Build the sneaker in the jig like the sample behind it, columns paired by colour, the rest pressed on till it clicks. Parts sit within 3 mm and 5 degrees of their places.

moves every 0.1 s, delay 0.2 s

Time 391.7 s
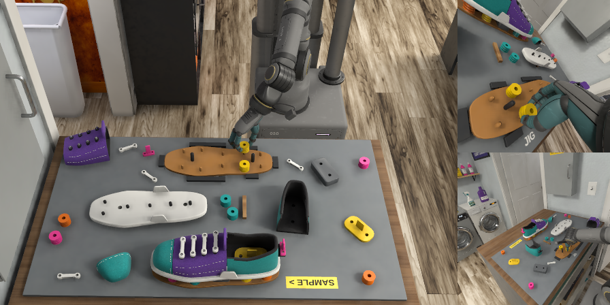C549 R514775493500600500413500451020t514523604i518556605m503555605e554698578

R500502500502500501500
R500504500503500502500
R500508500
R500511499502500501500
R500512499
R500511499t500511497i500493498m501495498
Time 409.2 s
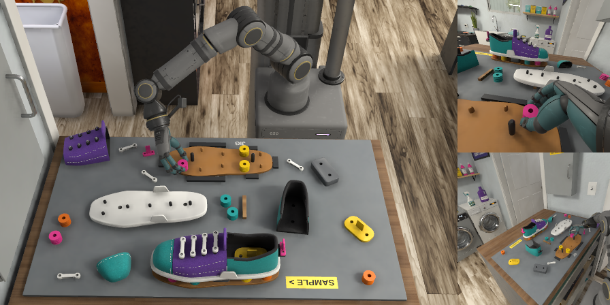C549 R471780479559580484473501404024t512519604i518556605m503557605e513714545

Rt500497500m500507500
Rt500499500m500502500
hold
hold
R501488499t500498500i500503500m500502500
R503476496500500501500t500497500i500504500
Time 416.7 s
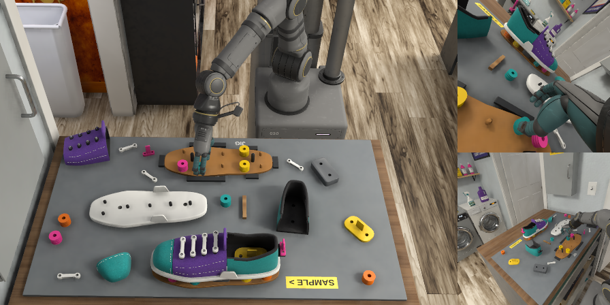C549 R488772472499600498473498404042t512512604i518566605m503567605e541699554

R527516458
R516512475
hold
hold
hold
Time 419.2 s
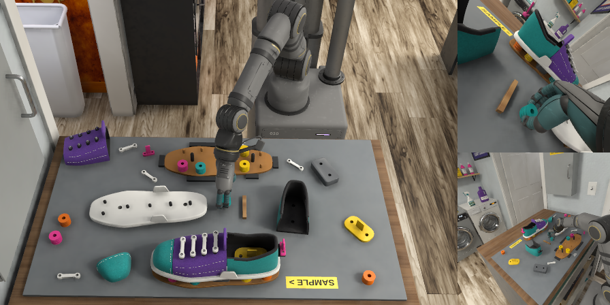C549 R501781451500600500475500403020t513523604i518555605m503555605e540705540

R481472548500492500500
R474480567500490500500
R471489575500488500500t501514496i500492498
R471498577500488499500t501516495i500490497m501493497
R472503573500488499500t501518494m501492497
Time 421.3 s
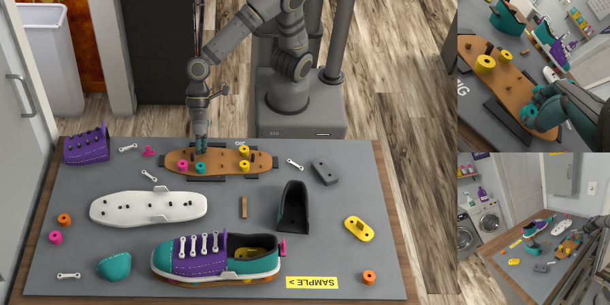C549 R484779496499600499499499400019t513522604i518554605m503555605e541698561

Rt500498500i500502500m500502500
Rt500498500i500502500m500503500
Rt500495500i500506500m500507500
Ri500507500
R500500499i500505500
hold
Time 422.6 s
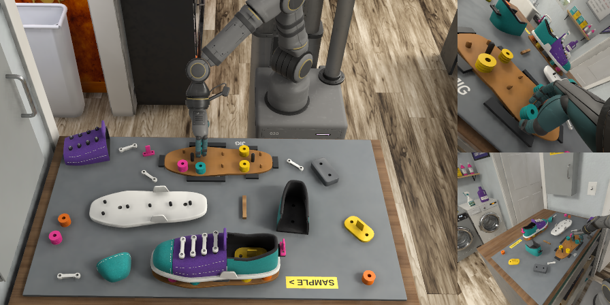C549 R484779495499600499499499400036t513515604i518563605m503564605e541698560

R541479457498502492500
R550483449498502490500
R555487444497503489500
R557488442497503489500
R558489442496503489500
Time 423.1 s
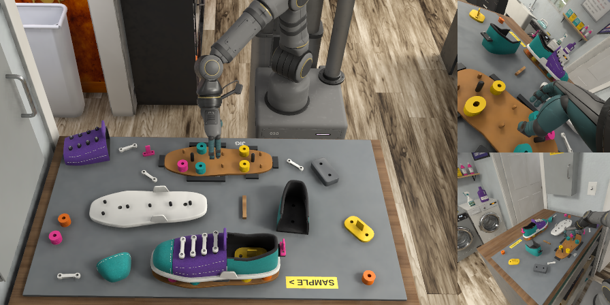C549 R496769483507600497497498400042t513512604i518566605m503566605e544698562

R558489442496503489500
R558489442496503489500
R557490441495503489500
R557493441495503490500
R557498442495503490500
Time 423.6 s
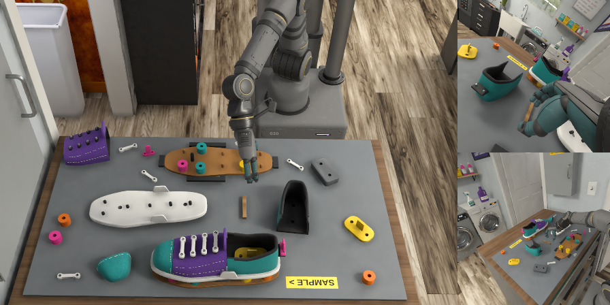C549 R521764459522597493492494400042t513512604i518566605m503566605e544699555

R557503442495503490500
R557508442495503489500
R557512442495503489500
R557515442495503489500
R557518443495503490500
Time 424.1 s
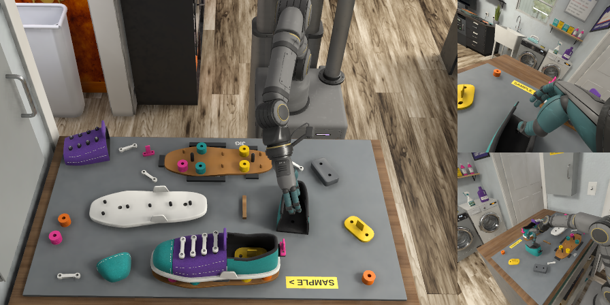C549 R546763434535592486487490401042t513512604i518566605m503566605e544703541

R555521443495503490500
R554523445495503491500
R551523448494503491500
R543520456495502493500
R533516466496502494500
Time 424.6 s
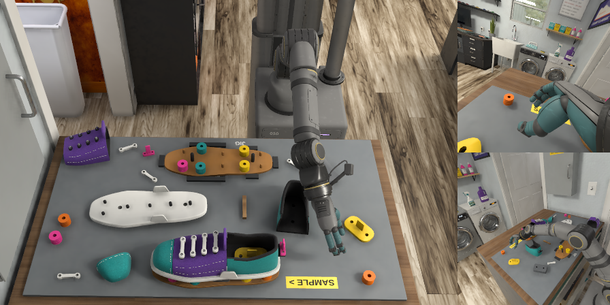C549 R570770410548585479481486403042t513512604i518566605m503566605e549717522

R519510479
R508505490498501498500
hold
hold
hold
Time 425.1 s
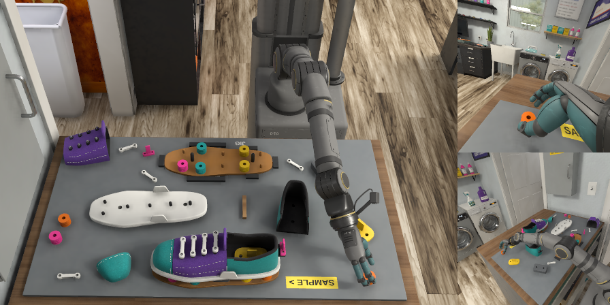C549 R584776397554580474478484404042t513512604i518566605m503566605e555731511

hold
hold
hold
R498498500
hold
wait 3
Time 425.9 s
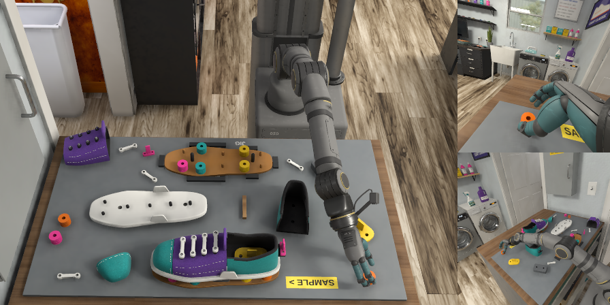C549 R583776396554580473477483404042t513512604i518566605m503566605e555731511

R500506501
R500512501
R499516501
R499514500t500503501i500498501m500497500
R499509500t500505501i500496501m500495500
Rt500505500i500495500m500495500
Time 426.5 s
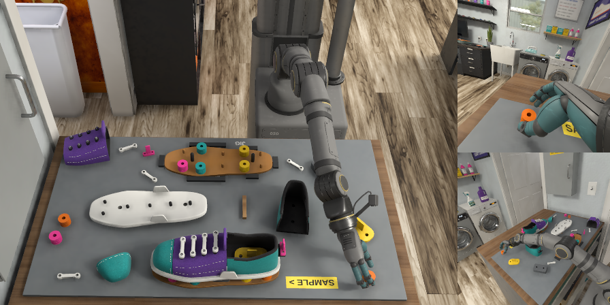C549 R583779397554580473478483404042t513512604i518566605m503566605e554732511

Rt500505500i500494500m500495500
Rt500505500i500494500m500495500
Rt500504500i500495500m500495500
Rt500504500i500494500m500495500
Rt500505500i500494500m500495500
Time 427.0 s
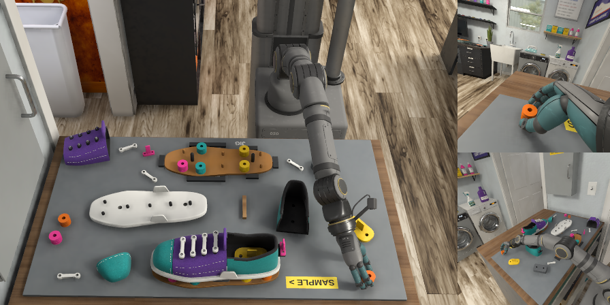C549 R583781397554580473477483404029t513518605i518560606m503560605e554732511

Rt499500500i500499500m500495500
Rt500504499i500497499m500499499
Rt501513496i499492497m500497498
Rt502520494i499488496m500496498
R499498501t501516496i499491498
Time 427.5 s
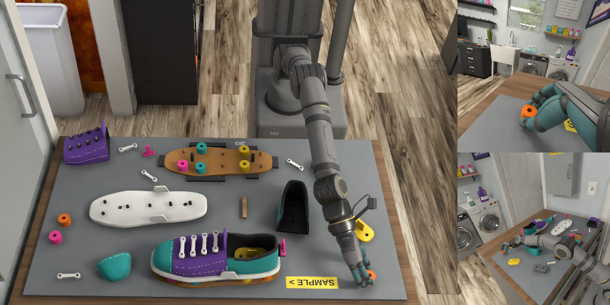C549 R583781397554580473477483404023t513519605i518556606m503555606e554732511

R497489503500499500500i500490497
R491478508500498500500
R477471520500494500500
R462470535500490500500e466463526
R451471548500486500500t501516496i499489497
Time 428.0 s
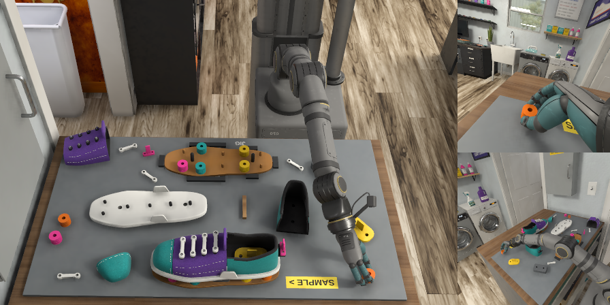C549 R583779397554580474478483404021t513522604i518555605m503555605e553731512

R447472556500483500500t502518495i499488496m501494498
R447473560500482500500t502520494i499487496
R447475563500482500500i499486496
R449480565500482500500
R451484568501482500500
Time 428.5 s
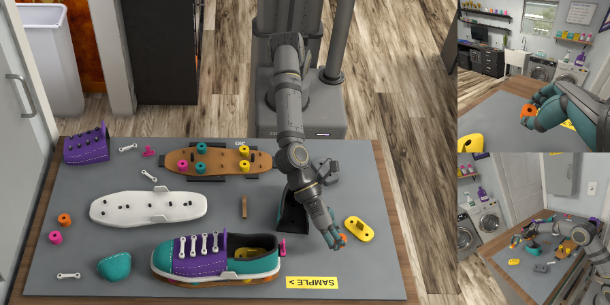C549 R564767416558580483496482402020t512522604i519555605m503554605e538715525

R453488570501482499500
R455491572501484499500
R457496574
R460501575501494500500t503520493i498487495
R464512575
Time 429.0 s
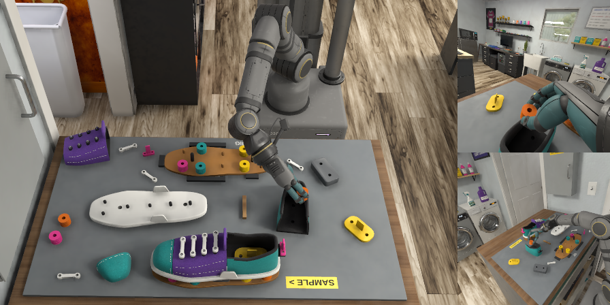C549 R545760445560580498520482404020t512522604i519554606m504554605e531706542

R467521574
R471529571
R475531567
R481528555
R486524541
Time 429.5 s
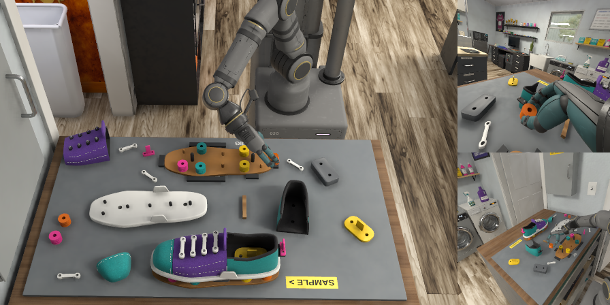C549 R530766476560580501524482405019t513523604i518555605m504554605e535700555

R492515523
R496508511
hold
R500501500500500500500
hold
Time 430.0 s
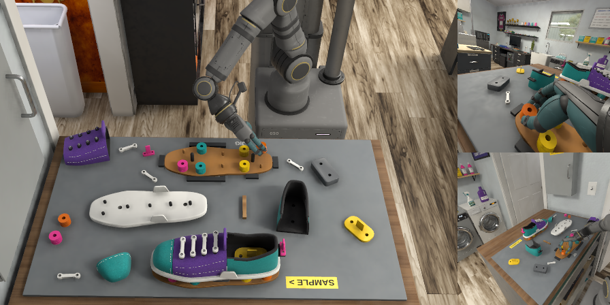C549 R524774492560580501525483405019t513523604i518555605m504554605e535700559

hold
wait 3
R500500499t503519494i499485495m500493497
hold
hold
R501500499501500503500
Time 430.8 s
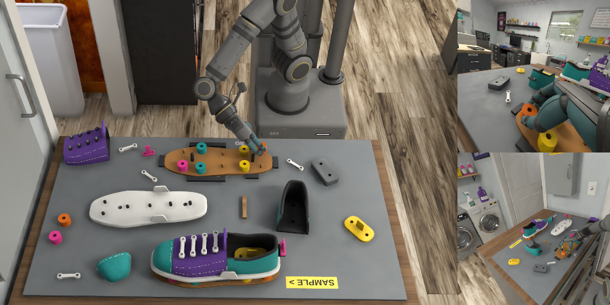C549 R524775492560580501525483405019t513523604i518555605m503554605e535700559

R501500499502500506500
R502500499503500509500
R501500498503500510500
R501501498504500510500
R501501498504500510500
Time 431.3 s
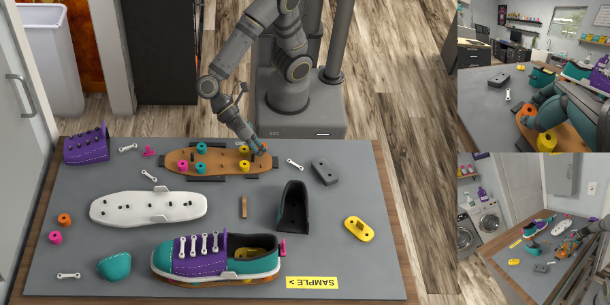C549 R525775492555584503526486404019t514523604i517555605m503554605e537699559

R501506499
R501510500
R500513500
R500511500t501514496i500489496m500496498
R500507499t500505499i500496499m500499500
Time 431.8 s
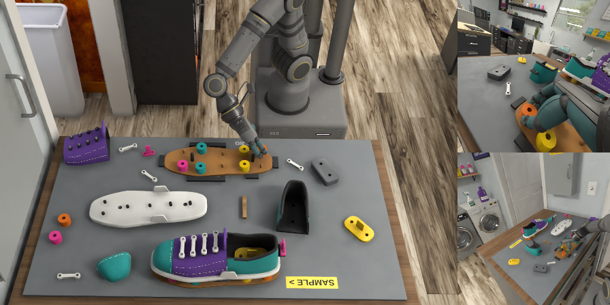C549 R525777492546589506527493404019t514522604i517555605m503554605e541698560

Rt500499500i500501500m500501500
Rt500499500i500502500m500502500
Rt500499500i500502500m500503500
Rt500498500i500502500m500503500
Rt500495500i500506500m500506500
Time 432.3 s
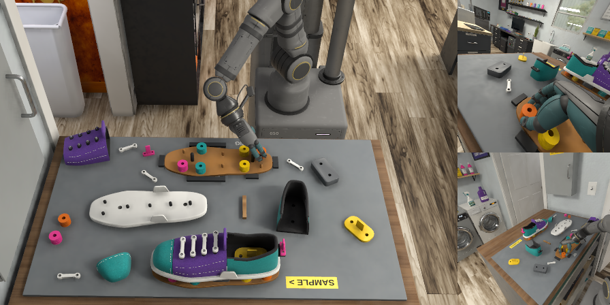C549 R525780491546589506527493404023t513520604i518557605m503555605e539699560

Rt500494500m500506500
Rt500496500
Rt499499500
hold
hold
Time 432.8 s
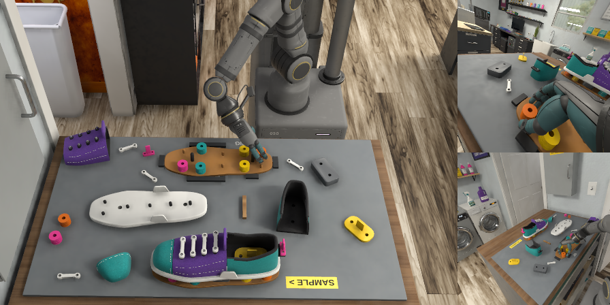C549 R525780491546589506527493404035t513515604i518563605m503563605e539699560

R500491500
R500481500
R500472500
R500471500
R500479500
hold
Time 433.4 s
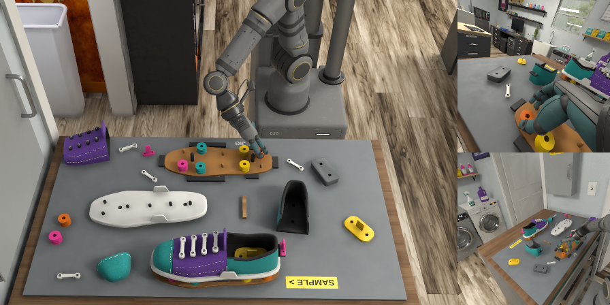C549 R525774492546589506527493404035t513515604i518563605m503563605e542698561

hold
hold
hold
B500497500
B500490500
R499500499 B500478501
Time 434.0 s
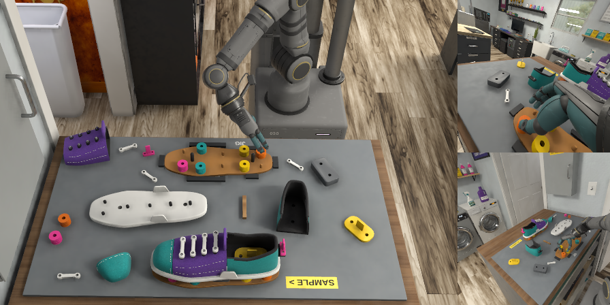C549 R525770492546589506527493404035t513515604i518563605m503563605e544698562

B500466501
B500454501
B501445501
B501438502
B501433502
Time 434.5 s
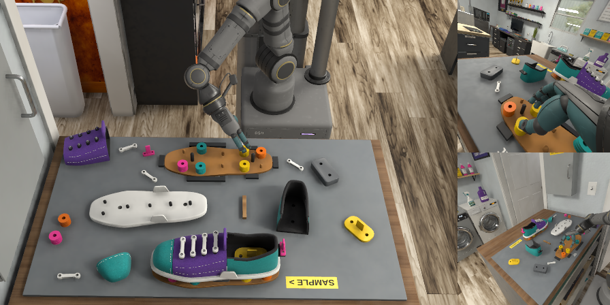C549 R510770492546589506527493404035t513515604i518563605m503563605e531698562

B500429502
B500428502
B501430502
B501434502
B501440502
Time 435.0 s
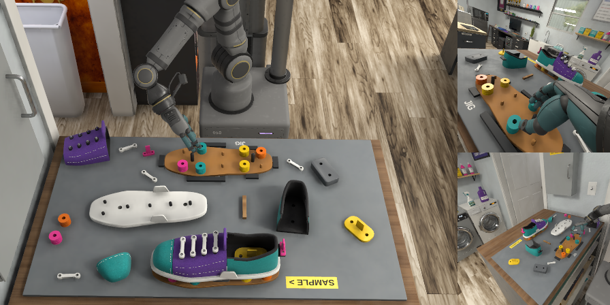C549 R476770492546589507528493404035t513515604i518563605m503563605e498698563

B500447501
B500457501
B500468501
B500480501
hold
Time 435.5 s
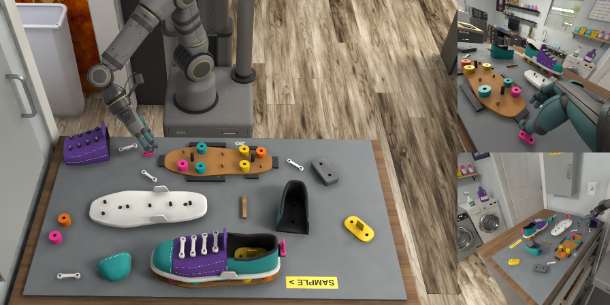C549 R449770492546588507528493404035t513515604i518563605m503563605e469698563

hold
hold
hold
hold
R496488495500503501500t500497500i500503500m501504500
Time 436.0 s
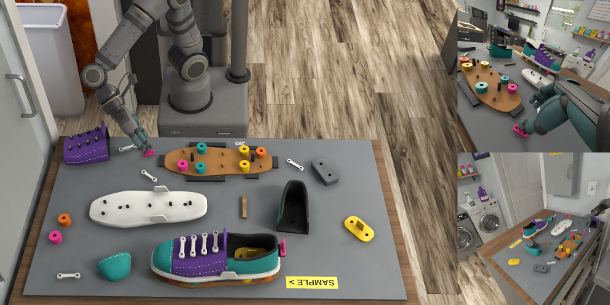C549 R446770492546589507528493404035t513515604i518563605m503563605e464698563

R491477489500507503500
R481473478500515506500t500497500i500503500
R473478468500522508500
R467488461500527510500
R465496458501529510500
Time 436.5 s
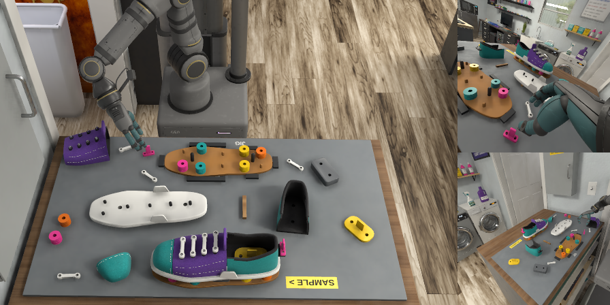C549 R443763488543590503519494402041t512513604i518566605m504566605e466697564

R465504457502529511500
R465510456503529511500
R465515456503529511500
R464516456504530510500
R464516455504530510500
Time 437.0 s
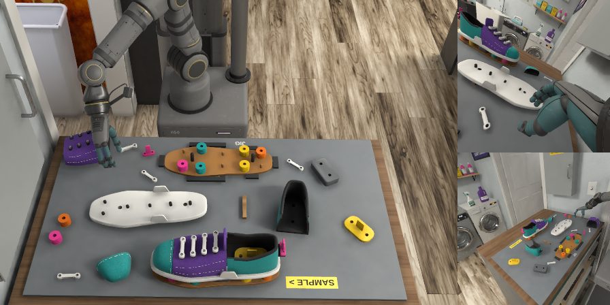C549 R428763470528596492479497402041t512512604i518566605m504567605e463698561

R464516455505530510500
R465517454506529510500
R465517454507529509500
R465517455508529508500
R466516458508528508500
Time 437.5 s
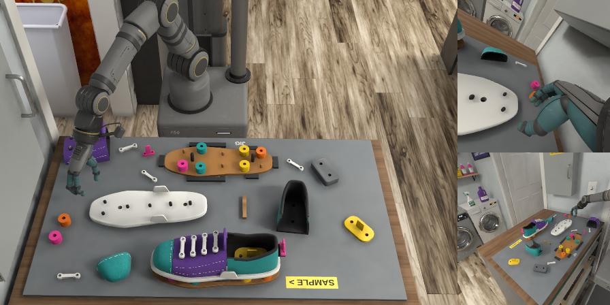C549 R413770452511599491441499419041t512512604i518566605m504567605e456703548

R471515464507524507500
R478513472506518505500
R487509484503511503500
R493504493
hold
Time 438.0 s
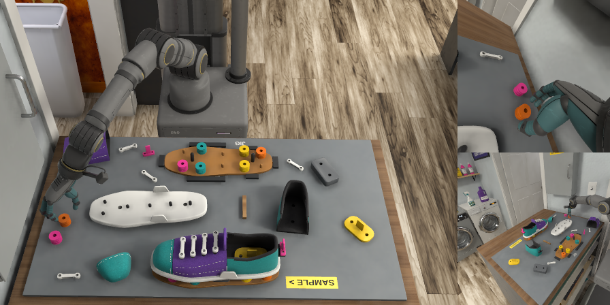C549 R400776437501600500417501444041t512512604i518566605m504567605e454717525

hold
R500500500
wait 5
R500508501
R501516501501500501500t500504500i500497500m500498500
R501517501t500506500i500495500m500496500
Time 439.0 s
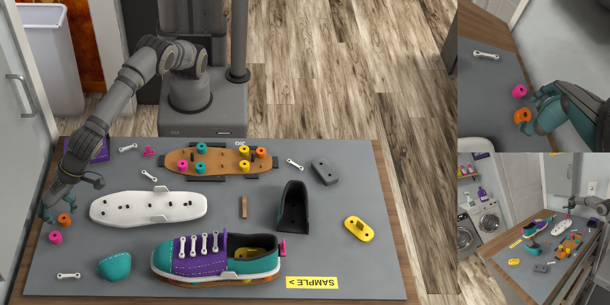C549 R399777436500600500416500446041t512512604i518566605m504567605e454721522

Ri500495500
R500503500500500500500t500505500i500495500m500496500
Rt500504500i500495500m500496500
Rt500504500i500495500m500496500
Rt500504500i500494500m500496500
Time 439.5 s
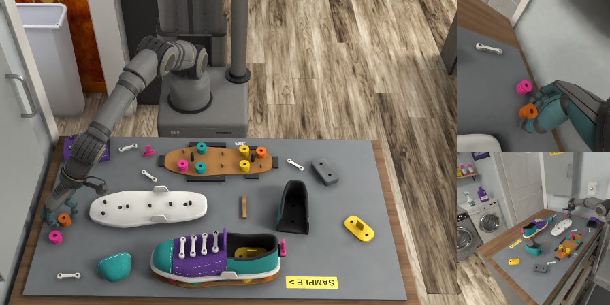C549 R399782436499600501416500446031t513518604i518561605m504563605e455721522

Rt500504500i500494500m500496500
Rt500499500i500499500m500496501
Rm500496501
Rm500495500
Rt501507499i500495499m500499499
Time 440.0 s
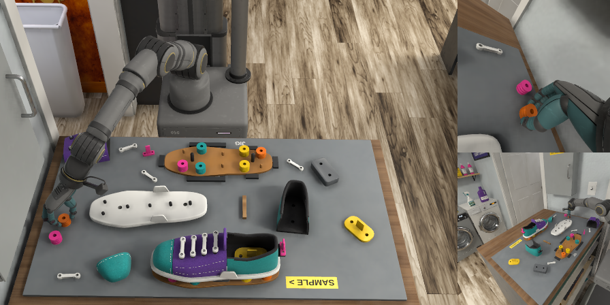C549 R399782436500600500416500446023t512520605i518556606m504557605e454721522

Rt501514497i500491498m500499499
Rt501513497i500492498
R500498501t501513497i500492498m500497499
R502489501t501514496i499490497m500496498
R507480503500499500500t501515496i499489497
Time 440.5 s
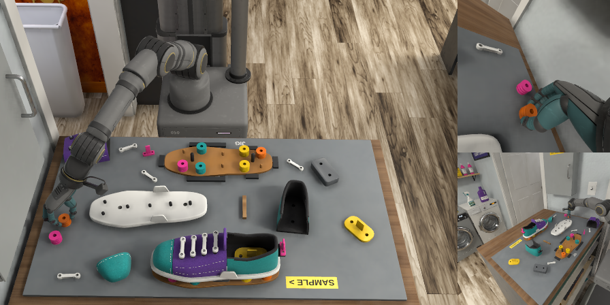C549 R399782436500600500416500446021t513521604i518555606m504556605e454721522

R523473508500498500500
R541473514500496500500
R558478520500494500500
R567483524500493500500t502515496i499488496
R572489526500492499500t502517495i499487496m500495499
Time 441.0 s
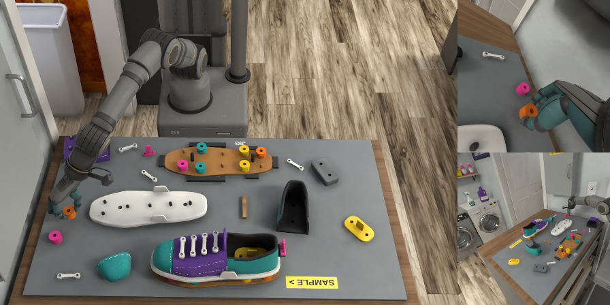C549 R406774438500600500417500444020t512522604i518555606m504555605e458716526

R574491527500492499500t503519494i499486495m500495498
R575493527501492499500t503520494i499485495m500494498
R575494527501492500500m500495498
R575495526501492500500
R574497526501492500500
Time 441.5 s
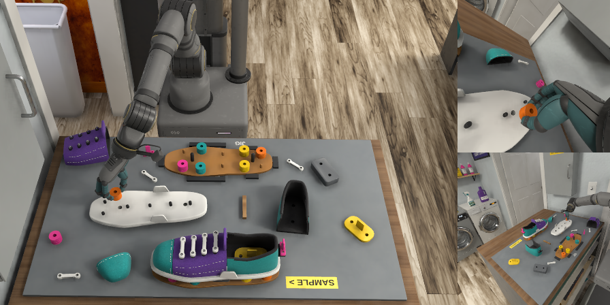C549 R435769449500600499424499435020t512522604i517555606m504555605e470703542

R574499526501492499500
R574500526501492499500
R574501526501492499500
R574502526501492500500
R574503526500492500500
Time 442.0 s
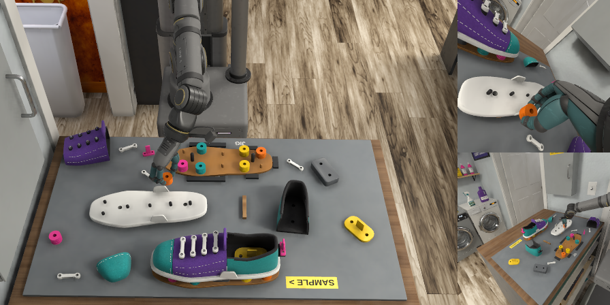C549 R466768460500600500432500427020t512522604i517555606m503554605e474698555

R574503526500492500500t502517495i500487496m500497499
R574503526500492499500t502515496i500488496
R574504526501492499500t502514496i500489496m500498499
R571507525501492499500
R565510523501493500500
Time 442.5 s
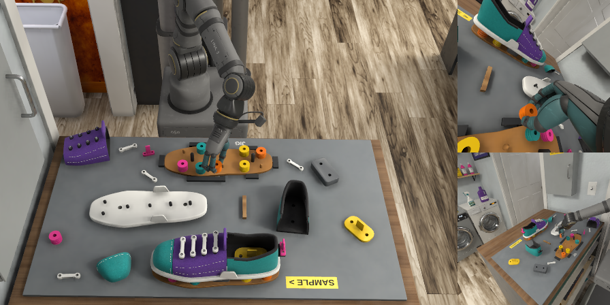C549 R498769471499600500441499420020t512522604i517555606m503555605e477698560

R551514518500494500500t502516495i500488496m501497499
R536515513t502518495i500486496m501496499
R519512507500498499500t502520494i499485495m500495499
Rt502514496i499489496m500497499
hold
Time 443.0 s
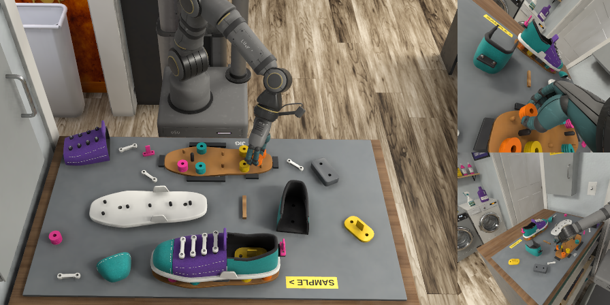C549 R523773480499600500449500414020t512522604i518555605m504555605e483699556

R499500500i500489497
hold
hold
hold
hold
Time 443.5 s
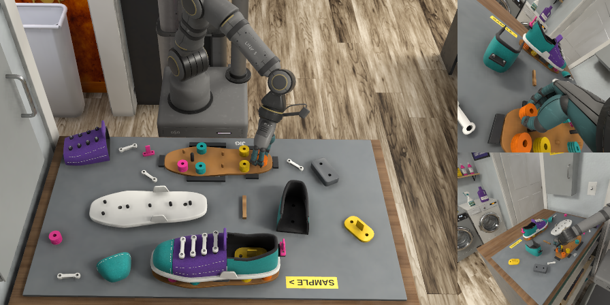C549 R525775481500600500449500414020t512522604i518555605m504555605e483700555

R499499499
R498499498
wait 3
R499501501498500498500
R499503502496499497500
R499507502
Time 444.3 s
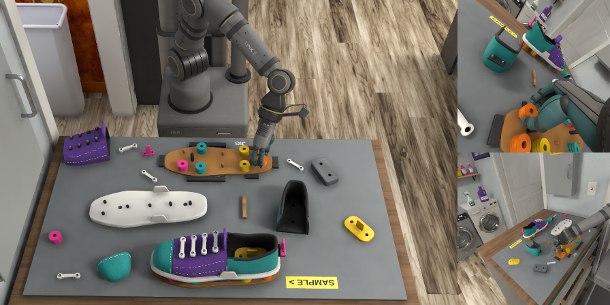C549 R525775480500600500449500414020t512522604i518555606m504555605e483700555

R499511501
R499512500t503514496i499488496
R499511499t503510497i499491497m500498499
Rt501504499i500497499m500499500
R499503499t499500500i500501500m500501500
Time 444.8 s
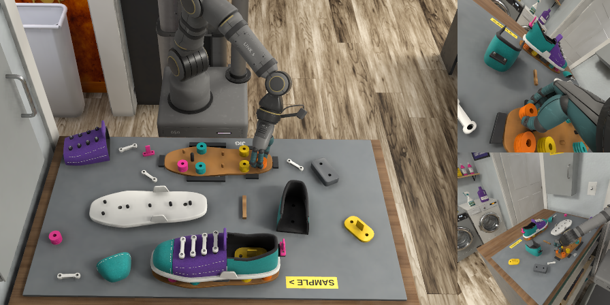C549 R525778481502600497450498414020t512522604i518555606m504555605e483699556

Rt499499500i500502500m500502500
R499500500t499498500i500502500m500503500
Rt500498500i500502500m500503500
Rt500495500i500507500m500506500
Rt501496500
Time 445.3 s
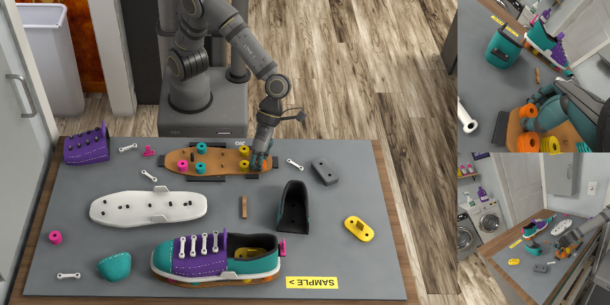C549 R525780481503600497450498414025t512520604i519557606m503557605e483700555

hold
Ri499501500
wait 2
R497487499t500497500i500502499m500503500
R492475497t500496500i500503499m500504500
R478469490500500501500i500503500
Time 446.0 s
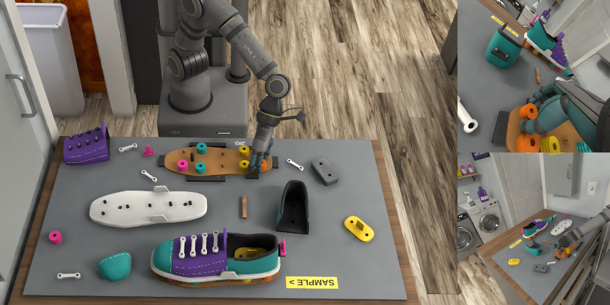C549 R525780481503600497450498414034t512516604i518563606m503563605e483700555

R462474483500500503500
R445483475501499505500
R433491470501499506500
R426496467501499507500
R424498466500499507500
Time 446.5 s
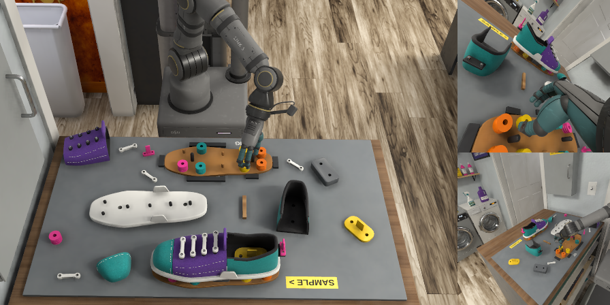C549 R515770476500600497450497413042t512512604i518566605m503566605e479698559

R424499466500499507500
R425499466500498506500
R425499466500498506500
R424499466500499506500
R424499466500499507500
